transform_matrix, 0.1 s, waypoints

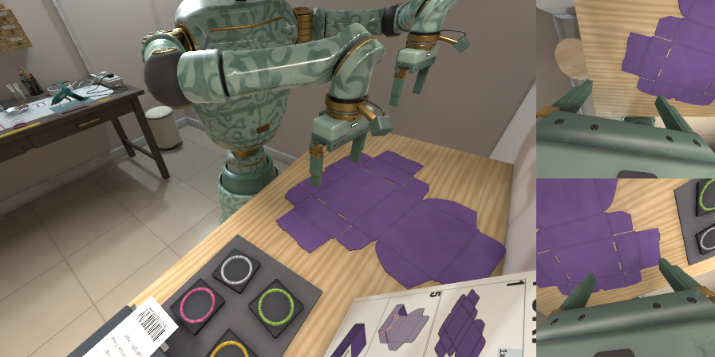R 582 -118 163, -1 0 -100, -1 -100 0, 110. L 519 244 197, 0 0 -100, 0 -100 0, 110. Base. Camera 830 -464 475, -64 44 -63, 61 79 -7
right matrix: 1.000 -0.007 -0.005 0.582 -0.007 -1.000 0.002 -0.118 -0.006 -0.002 -1.000 0.163; gripper: 0.110
left matrix: 1.000 0.001 0.003 0.519 0.001 -1.000 -0.001 0.244 0.003 0.001 -1.000 0.197; gripper: 0.110
base: 0.000 0.000 0.000

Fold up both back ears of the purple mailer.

right matrix: 1.000 -0.006 0.001 0.582 -0.006 -1.000 0.000 -0.118 0.001 0.000 -1.000 0.154
left matrix: 1.000 0.001 0.000 0.518 0.001 -1.000 0.000 0.244 0.000 0.000 -1.000 0.196
base: 0.000 0.000 -0.001
